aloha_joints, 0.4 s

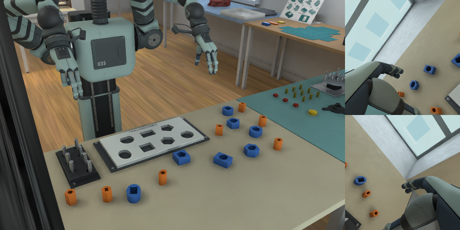R joints 151 45 58 106 71 -12 -31, 500 -240 330, 0 0 -100, 100 0 0, 81, tips 13 -11 103, 20 89 104, 5 90 105, -8 33 59. L joints 170 -19 -29 121 -35 -16 2, 468 240 299, 0 0 -100, -100 0 0, 81, tips 13 11 103, 20 -89 104, 5 -89 105, -9 -34 56. Torso joints 715. Base. Camera 1344 -406 698, -75 44 -49, 50 87 1
[2.966, -0.332, -0.512, 2.116, -0.612, -0.280, 0.040, 1.00, 0.013, 0.011, 0.103, 0.020, -0.089, 0.104, 0.005, -0.089, 0.105, -0.009, -0.034, 0.056, 2.634, 0.777, 1.017, 1.859, 1.246, -0.210, -0.536, 1.00, 0.013, -0.011, 0.103, 0.020, 0.089, 0.104, 0.005, 0.090, 0.105, -0.008, 0.033, 0.059, 0.715, 0.000, 0.000, 0.000]

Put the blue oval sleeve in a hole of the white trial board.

[2.867, -0.263, -0.529, 1.948, -0.582, -0.329, 0.083, 0.85, 0.013, 0.001, 0.105, 0.020, -0.083, 0.105, 0.005, -0.079, 0.105, -0.009, -0.033, 0.056, 2.560, 0.681, 1.014, 1.683, 1.155, -0.268, -0.676, 0.83, 0.013, 0.000, 0.104, 0.020, 0.076, 0.105, 0.005, 0.079, 0.105, -0.009, 0.034, 0.056, 0.715, 0.000, 0.000, 0.000]
